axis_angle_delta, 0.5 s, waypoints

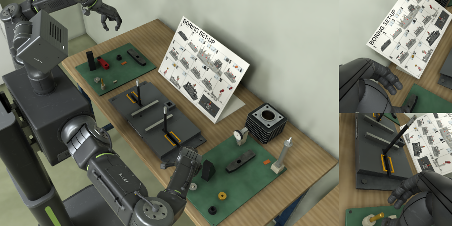R 355 -302 93, 0 0 -100, 65 76 0, 22, tips 13 22 104, 20 57 106, 6 56 105, -8 34 55, -18 33 50. L 458 323 285, 0 0 -100, -91 42 0, 25, tips 13 -20 104, 20 -58 105, 5 -58 105, -8 -34 56, -18 -33 49. Base. Camera -94 -800 1162, 40 52 -76, 79 -61 0

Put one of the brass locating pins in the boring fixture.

right position: 0.0 0.1 -1.7; rotation: 0.40 0.60 0.69 0.4; gripper: 2.2; thumb: 0.0 0.0 0.1; index: 0.0 0.0 0.0; middle: 0.0 0.0 0.0; ring: 0.0 0.0 0.0; little: 0.0 0.0 -0.1
left position: -1.3 -0.4 -2.2; rotation: 0.00 0.01 -1.00 5.4; gripper: 2.0; thumb: 0.0 -0.3 -0.1; index: 0.0 0.1 0.0; middle: 0.0 0.2 0.0; ring: 0.0 0.0 -0.1; little: 0.0 0.0 0.0
